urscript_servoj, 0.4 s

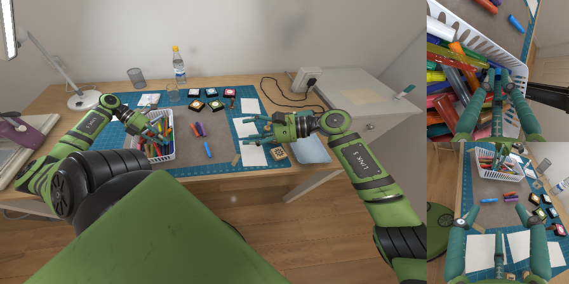R joints 62 11 -60 81 -71 69 -115, 427 157 150, -35 81 -47, 35 57 74, 72. L joints -45 49 54 95 -67 97 -4, 255 444 43, 28 -72 -64, 19 -61 77, 14. Torso joints 629. Camera 107 47 527, 46 38 -80, 63 -77 0
servoj([1.0749, 0.1901, -1.0533, 1.4118, -1.2466, 1.2114, -1.9987]) # right
rq_move(74) # right
servoj([-0.7815, 0.8605, 0.9420, 1.6574, -1.1691, 1.6939, -0.0660]) # left
rq_move(219) # left
set_torso([0.629])

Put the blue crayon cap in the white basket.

servoj([1.0742, 0.1893, -1.0527, 1.4110, -1.2459, 1.2113, -2.0000]) # right
servoj([-0.7859, 0.8635, 0.9572, 1.6657, -1.1624, 1.7009, -0.0532]) # left
rq_move(186) # left
